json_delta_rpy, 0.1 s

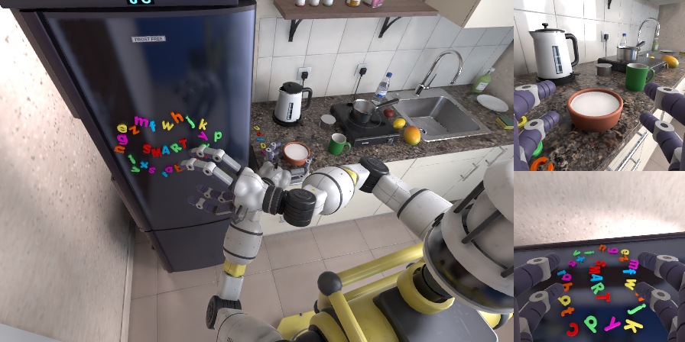R 578 443 358, 63 78 -7, 11 0 99, 129, tips 29 -77 235, 29 78 235, -29 78 235, -29 -78 235. L 807 -46 77, 61 -78 -10, -79 -62 0, 148, tips 29 87 234, 29 -87 235, -29 -87 235, -29 87 235. Camera 35 468 1023, 59 -26 -76, -33 -94 6

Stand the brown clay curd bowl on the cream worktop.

{"right": {"position": {"x": -0.1, "y": 0.1, "z": 0.0}}, "left": {"position": {"x": -15.9, "y": 7.1, "z": 5.2}}}
